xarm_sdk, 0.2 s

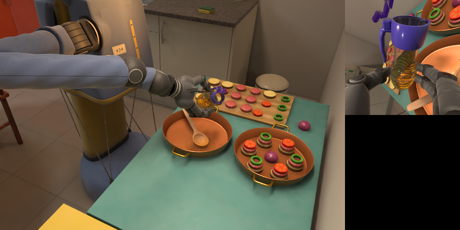R 649 -83 118, 20 80 -56, 30 -60 -74, 51, tips 0 -37 176, 15 37 178, -15 37 178. Base. Camera 1136 -894 729, -51 63 -59, 78 62 0
arm.set_servo_cartesian([648.9, -83.4, 118.4, -127.2, -21.3, 1.3])
arm.set_gripper_position(285)
arm.move_thumb(0.0, -36.7, 176.0)
arm.move_index(15.2, 36.5, 178.0)
arm.move_middle(-15.2, 37.2, 177.9)
base.move(0.0, 0.0, 0.0)

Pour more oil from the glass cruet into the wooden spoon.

arm.set_servo_cartesian([629.6, -103.3, 115.3, -122.2, -18.0, 2.7])
arm.set_gripper_position(202)
arm.move_thumb(0.0, -14.2, 169.2)
arm.move_index(15.2, 18.5, 173.8)
arm.move_middle(-15.2, 18.2, 173.1)
